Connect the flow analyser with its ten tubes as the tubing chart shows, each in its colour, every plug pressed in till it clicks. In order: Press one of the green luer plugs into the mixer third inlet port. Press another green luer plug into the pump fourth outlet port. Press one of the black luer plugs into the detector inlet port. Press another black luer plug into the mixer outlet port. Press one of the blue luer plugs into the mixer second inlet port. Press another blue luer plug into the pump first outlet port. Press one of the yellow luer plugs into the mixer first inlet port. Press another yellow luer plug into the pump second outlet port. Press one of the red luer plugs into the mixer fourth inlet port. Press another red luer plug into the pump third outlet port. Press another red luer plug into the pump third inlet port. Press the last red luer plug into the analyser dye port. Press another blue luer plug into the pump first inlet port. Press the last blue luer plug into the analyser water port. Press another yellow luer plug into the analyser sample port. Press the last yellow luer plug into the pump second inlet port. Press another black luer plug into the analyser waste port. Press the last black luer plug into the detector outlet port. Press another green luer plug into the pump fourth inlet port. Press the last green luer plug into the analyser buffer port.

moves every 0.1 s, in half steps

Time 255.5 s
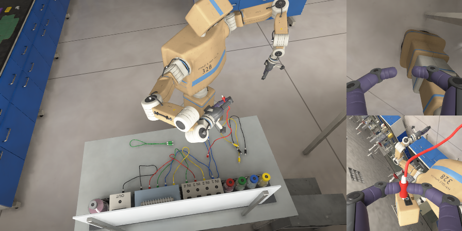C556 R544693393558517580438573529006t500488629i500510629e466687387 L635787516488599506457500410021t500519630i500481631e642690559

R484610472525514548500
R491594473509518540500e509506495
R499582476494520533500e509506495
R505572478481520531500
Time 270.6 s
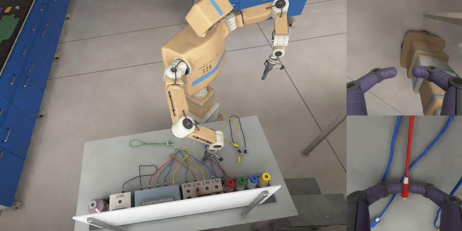C556 R531828387490599511425500434007t500490630i500514630e495726384 L635787516488599506457500410021t500519630i500481631e642690559

R502418497486498489500
R506396492469492478500
R511396483454492468500
R518410474446494459500
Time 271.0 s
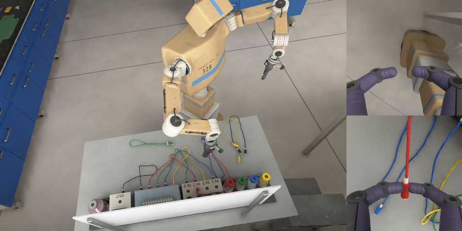C556 R533808384506599489428497431006t500491629i500513630e482716382 L635787516488599506457500410021t500519630i500481631e642690559

R527422466441500455500
R532434459440506457500
R536446455438514459500
R536454452440520460500
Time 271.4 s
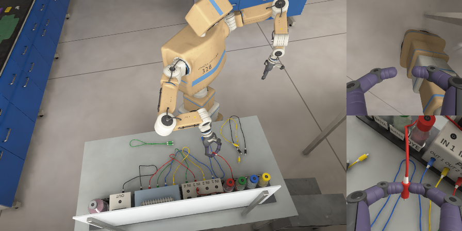C556 R540794374533579448423491437006t500491629i500513630e475716382 L635787516488599506457500410021t500519630i500481631e642690559

R534462463452518467500e541566507
R525476482471512479500e514600521
R513486487480510487500e485608532
R504490485482512491500e480582528
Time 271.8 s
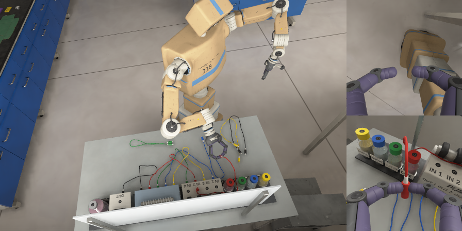C556 R547787367539556428416491447006t500491629i500513630e478733386 L635787516488599506457500410021t500519630i500481631e642690559

R501488486482512491500e496542517
R507486491483510489500e515516507
R512486489485510490500e522506502
R516484480482516488500e534502499
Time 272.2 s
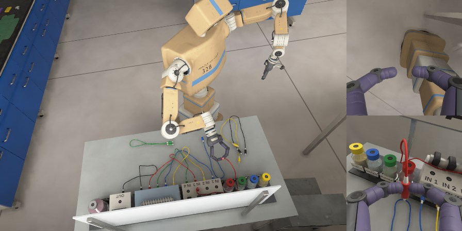C556 R548785363536545418411491456006t500491629i500513630e478738388 L635787516488599506457500410021t500519630i500481631e642690559

R526480454471528482500e564500500
R533482429463538476500e594494501
R531494417468536479500e606486505
R522506418476528486500e602476510
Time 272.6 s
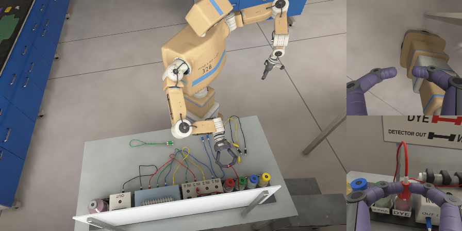C556 R554782349520521404402498479006t500491629i500513630e495737388 L635787516488599506457500410021t500519630i500481631e642690559

R512514430486516492500e589462510
R504520447e569460509
R499530466e550476511
R498532483e534494515
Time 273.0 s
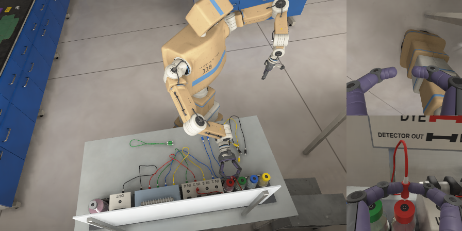C556 R556787336514513402401500486006t500491629i500513630e510731390 L635787516488599506457500410021t500519630i500481631e642690559

R498518496
hold
hold
hold
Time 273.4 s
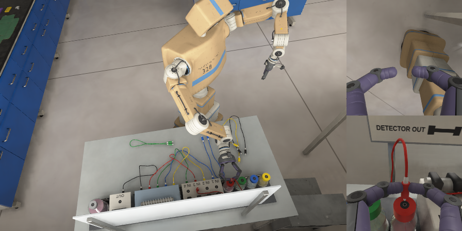C556 R556790335514514402401500486006t500491629i500513630e512731391 L635787516488599506457500410021t500519630i500481631e642690559

hold
R498504503487502500500
R498510503476502498500
R498510503481500498500
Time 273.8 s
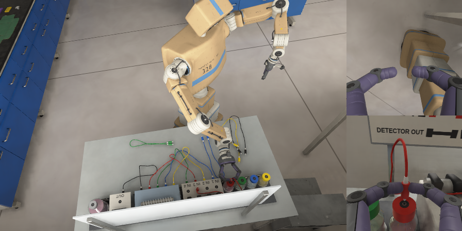C556 R556791335513504401401499487006t500491629i500513630e515735394 L635787516488599506457500410021t500519630i500481631e642690559

R498506503
R498506503
R498506503
R499506502
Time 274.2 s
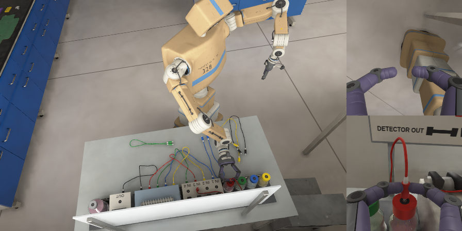C556 R556793336513502401401500487006t500491629i500513630e516737396 L635787516488599506457500410021t500519630i500481631e642690559

R499508502
R498512503
R498516503
R498520503
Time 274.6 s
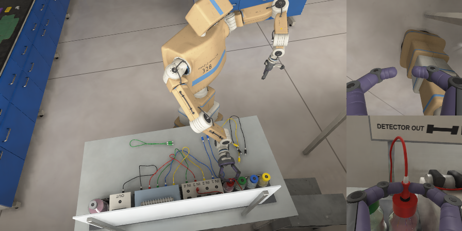C556 R556795335513501401401500487006t500491629i500513630e517739397 L635787516488599505457500410021t500519630i500481631e642690559

R498524503
hold
hold
R498510503
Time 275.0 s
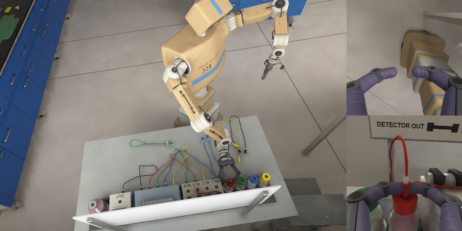C556 R556796335513502401401500487006t500491629i500513630e518739398 L635787516488599505457500410021t500519630i500481631e642690559

R498506503
R498504503
hold
hold
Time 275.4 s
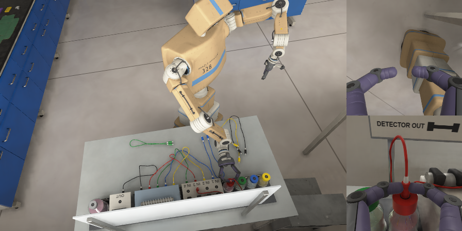C556 R556796335513502401401500487006t500491629i500513630e518739398 L635787516488599506457500410021t500519630i500481631e642690559

R498498503
R498492503
hold
hold
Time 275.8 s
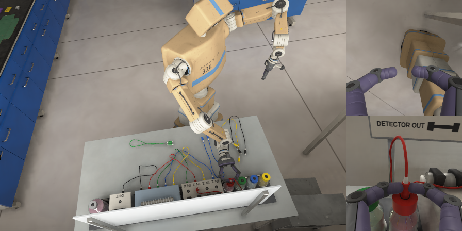C556 R556796335513503401401500487006t500491629i500513630e517739397 L635787516488599506457500410021t500519630i500481631e642690559

hold
R498496503t500510493i500483490
R498498503t500501500i500499500
Rt500498500i500502500
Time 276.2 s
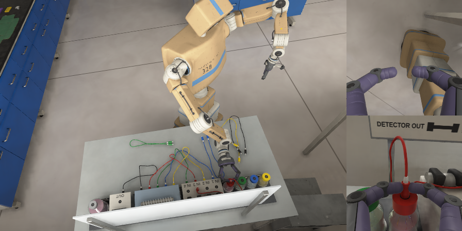C556 R556795336513502401401500487007t500490630i500514631e517739397 L635787516488599505457500410021t500519630i500481631e642690559

Rt500496500i500504500
Rt500491501i500506500
Rt500490501i500506500
R497498500t500494500i500503500
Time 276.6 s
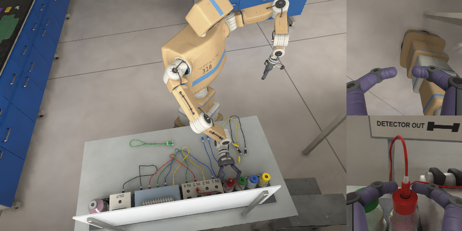C556 R556796336513503401401500487022t500481631i500520631e517739397 L635787516488599506457500410021t500519630i500481631e642690559

R496496505
R494492523i500499500
R491486544
R490482554
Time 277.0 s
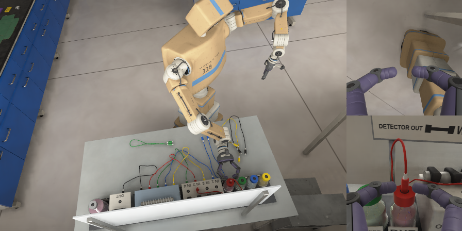C556 R555794342513503401401500487023t500480630i500520631e514740396 L635787516488599506457500410021t500519630i500481631e642690559

R491482557
R489478568503496500500
R488474582511490496500
R491474595525478492500
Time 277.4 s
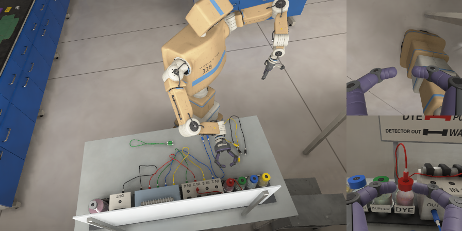C556 R554790357518510402402503482023t500480630i500519631e502745394 L635787516487599506457500410021t500519630i500481631e642690559

R497480597536470487500e432492479
R508494580538470487500
R518514561537474492500
R525526556542476495500
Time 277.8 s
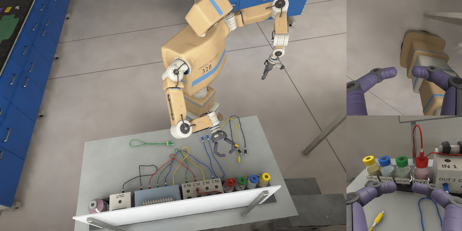C556 R557792373539535415408518465023t500480630i500519631e492743390 L635787516488599506457500410021t500519630i500481631e642690559

R525532556547476496500
R514526547542482498500
R504516537533488501500
R503514538529488502500
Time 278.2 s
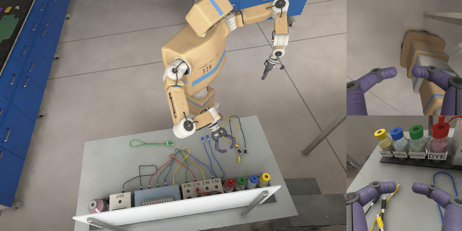C556 R560798384550556434413530460023t500480630i500519631e496733387 L635787516488599506457500410021t500519630i500481631e642690559

R499514540533490506500e570374486
R489518545544492512500e519380482
R481516556553492517500e457438481
R478514567556490519500e439482487
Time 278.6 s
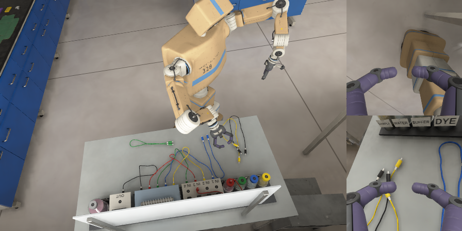C556 R557803395547578459413534465023t500480630i500519631e500714384 L635787516488599506457500410021t500519630i500481631e642690559

R474510564554492522500e455488489
R472506557545498523500e484484495
R466504555542502528500e504478498
R454502561544504535500e512476502
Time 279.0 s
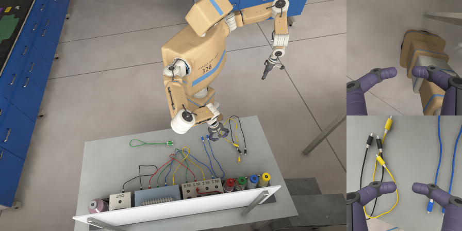C556 R549806408530595489407527475023t500480630i500519631e495711383 L635787516488599506457500410021t500519630i500481631e642690559

R447500560540506537500
R452496551529506531500
R457502545522506527500
R452518544520506529500
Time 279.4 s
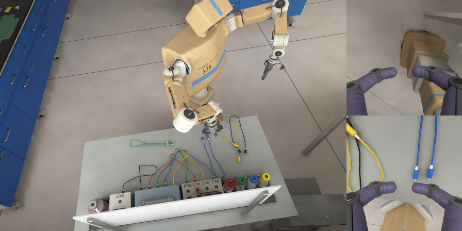C556 R538807419507599508402509484023t500480630i500519631e498708383 L635787516488599506457500410021t500519630i500481631e642690559

R459536536516506525500
R475550521509504515500
R490542510
R496518505
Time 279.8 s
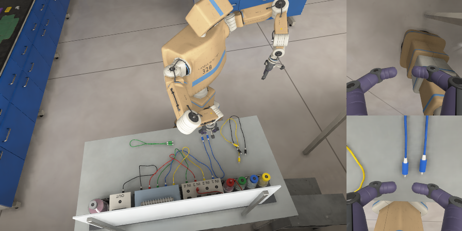C556 R533816423498599514401500486023t500480630i500519631e502715384 L635787516488599506457500410021t500519630i500481631e642690559

R498502503
hold
hold
R496520515500498500500
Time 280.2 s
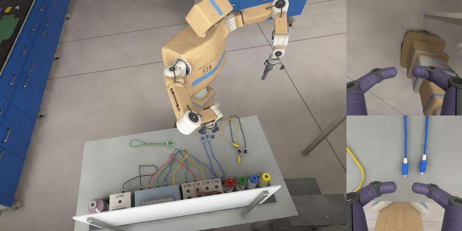C556 R533817424498599514401500486023t500480630i500519631e502716384 L635787516488599506457500410021t500519630i500481631e642690559

R493542528
R493548528
R495544516e514530511
R498536496
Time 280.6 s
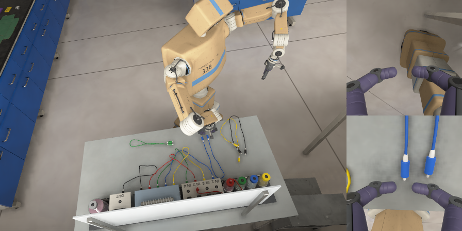C556 R532827428497599514401500485023t500480630i500519631e505723386 L635787516488599506457500410021t500519630i500481631e642690559

R502524478
R502512468
R503502467
R502498478
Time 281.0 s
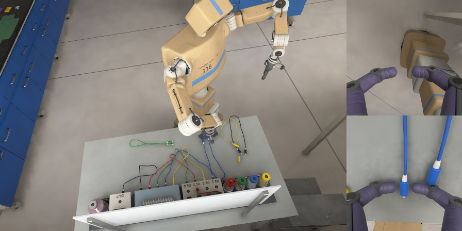C556 R533830422498599514401500486023t500480630i500519631e504724386 L635787516488599506457500410021t500519630i500481631e642690559

hold
hold
hold
hold
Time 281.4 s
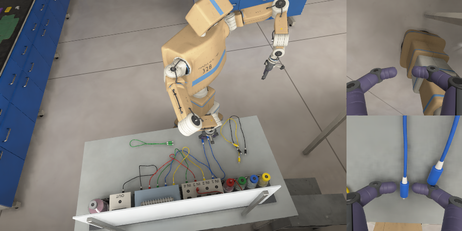C556 R533830421498599514401500486023t500480630i500519631e503724386 L635787516488599506457500410021t500519630i500481631e642690559

hold
hold
Rt500505500i500495500
hold
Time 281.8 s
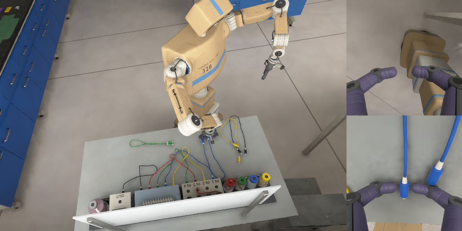C556 R533830421498599514401500486019t500482630i500518631e503724386 L635787516488599506457500410021t500519630i500481631e642690559

Ri500495500
Rt500503500i500495500
Ri500495500
Rt500503500i500495500
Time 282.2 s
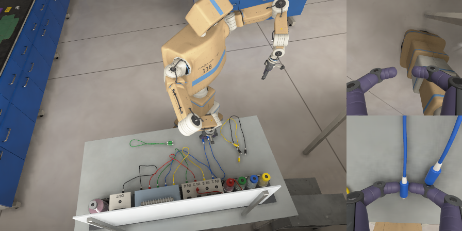C556 R533830421498599514401500486010t500486630i500513631e503724386 L635787516488599506457500410021t500519630i500481631e642690559

Rt500502498i500494497
Rt500510493i500483488
Rt500516488i500474479
Rt500514491i500478484
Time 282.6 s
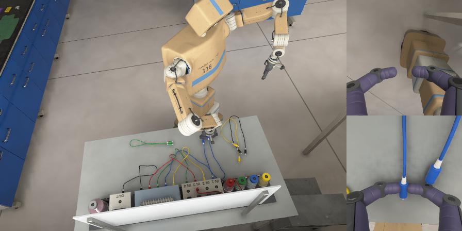C556 R533830421498599514401500486006t500487628i500510629e503724386 L635787516488599506457500410021t500519630i500481631e642690559

Rt500511494i500482490
Rt500508496i500487493
Rt500508496
Ri500486492
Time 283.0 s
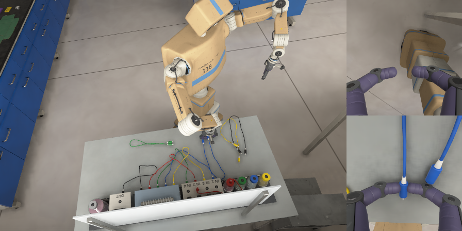C556 R533830421498599514401500486007t500487629i500511630e503724386 L635787516488599506457500410021t500519630i500481631e642690559

hold
R499484502
R499458502
R500426500504496498500
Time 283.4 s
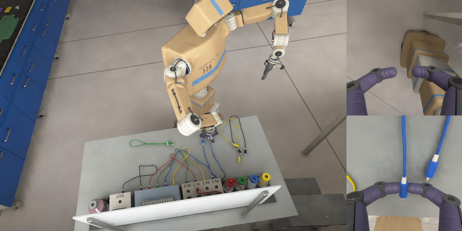C556 R533824421498599514401500485007t500487629i500511630e502721385 L635787516488599506457500410021t500519630i500481631e642690559

R504400498511492496500t500509495i500485491
R512382494516490492500t500511493i500482488
R517376491519490489500t500513492i500479486e448426489
R524374489520492485500t500515490i500477483e444432496
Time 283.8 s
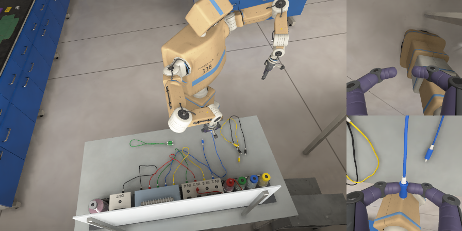C556 R537799420505597525403510479006t500487629i500510630e492707382 L635787516488599506457500410021t500519630i500481631e642690559

R530378488518494481500t500517489i500474481e443442501
R532380485515492478500t500518487i500472478
R538378484510490475500
R541378484505488471500t500518488
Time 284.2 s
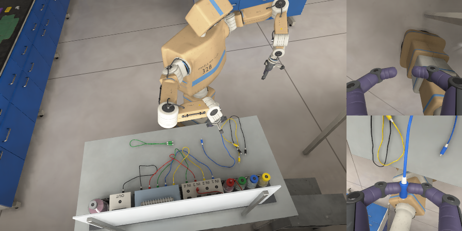C556 R545773416520592534408529475006t500488628i500510629e480696383 L635787516488599506457500410021t500519630i500481631e642690559

R542378485501486467500
R542380485493486464500
R545380485487484462500
R548384485480484461500e483466512
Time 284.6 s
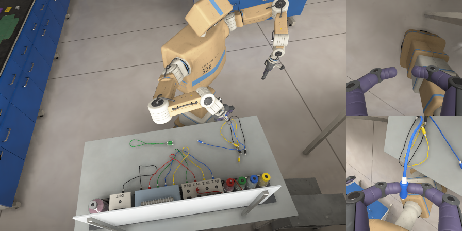C556 R555748413540586531422550462006t500488628i500510630e472690385 L635787516488599506457500410021t500519630i500481631e642690559

R552386483472486458500t500516489i500473480e489464514
R553386481469488455500t500515491i500476483
R553390481469490455500t500511493i500480487
R553390481469494455500t500509495i500483490
